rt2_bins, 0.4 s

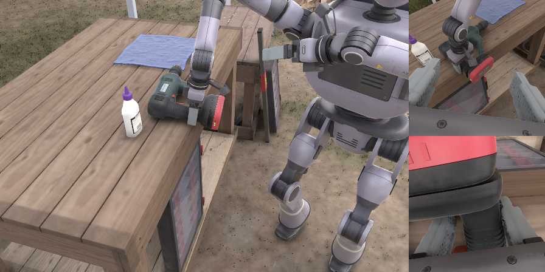R 437 -394 14, 10 -13 -99, 84 55 1, 60. L 386 -117 302, -11 -90 -43, -91 27 -32, 94. Camera 1105 280 697, -56 -53 -63, -67 74 -2

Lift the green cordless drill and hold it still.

0 127 128 132 136 135 128 119 128 128 128 128 128 128 0
